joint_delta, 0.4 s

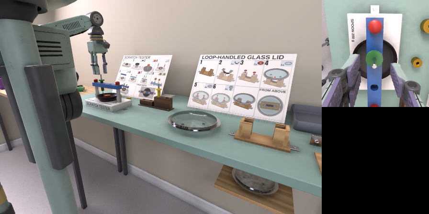R joints -74 113 70 89 66 109 81, 670 203 192, 1 0 -100, 97 -24 1, 42. Torso joints 613. Base. Camera -67 -413 274, 89 33 -31, 34 -94 -2

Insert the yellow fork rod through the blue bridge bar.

R563528495519465492408500 B500500500
